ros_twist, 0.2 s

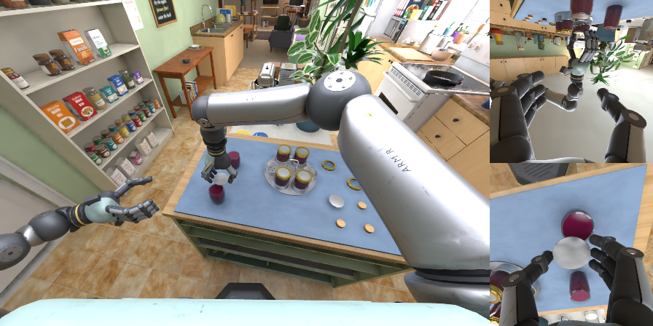R 524 102 1018, 0 1 -100, 28 96 1, 58, tips 0 -38 145, 23 36 147, 0 38 147, -23 36 147. L 393 299 1114, 44 -90 -2, 90 44 1, 84, tips 0 51 145, 23 -50 146, 0 -50 147, -23 -50 147. Base. Camera 133 6 1542, 67 0 -74, 1 -100 0

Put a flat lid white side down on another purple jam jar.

right_twist: {linear: {x: 0.016, y: 0.052, z: -0.014}, angular: {x: 0.00, y: -0.02, z: 0.02}}
right_gripper: {position: 0.056}
right_thumb: {thumb_x: 0.000, thumb_y: 0.000, thumb_z: 0.000}
right_index: {index_x: 0.000, index_y: 0.000, index_z: 0.000}
right_middle: {middle_x: 0.000, middle_y: 0.000, middle_z: 0.000}
right_ring: {ring_x: 0.000, ring_y: 0.000, ring_z: 0.000}
left_twist: {linear: {x: 0.000, y: -0.002, z: 0.000}, angular: {x: 0.00, y: 0.00, z: 0.00}}
left_gripper: {position: 0.084}
left_thumb: {thumb_x: 0.000, thumb_y: 0.000, thumb_z: 0.000}
left_index: {index_x: 0.000, index_y: 0.000, index_z: 0.000}
left_middle: {middle_x: 0.000, middle_y: 0.000, middle_z: 0.000}
left_ring: {ring_x: 0.000, ring_y: 0.000, ring_z: 0.000}
cmd_vel: {linear: {x: 0.000, y: 0.000}, angular: {z: 0.00}}
